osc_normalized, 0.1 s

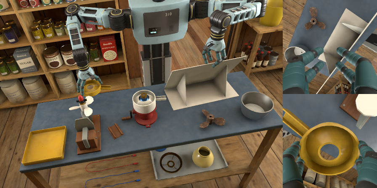R 226 -459 963, 1 0 -100, 57 -82 0, 112, tips 19 -67 130, 19 65 131, -19 65 131, -19 -66 131. L 385 199 1133, 0 0 -100, -84 -54 0, 26, tips 19 21 131, 19 -21 131, -19 -21 131, -19 21 131. Base. Camera 1227 -234 1783, -73 5 -68, 14 99 -8

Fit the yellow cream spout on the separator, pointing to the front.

[0.061, 0.051, 0.130, 0.000, -0.002, 0.089, -0.80, 0.000, 0.000, 0.000, 0.000, 0.000, 0.000, 0.000, 0.000, 0.000, 0.000, 0.000, 0.000, 0.000, 0.000, 0.000, 0.000, 0.000, 0.000, 0.53, 0.000, 0.000, 0.000, 0.000, 0.000, 0.000, 0.000, 0.000, 0.000, 0.000, 0.000, 0.000, 0.000, 0.000, 0.000]
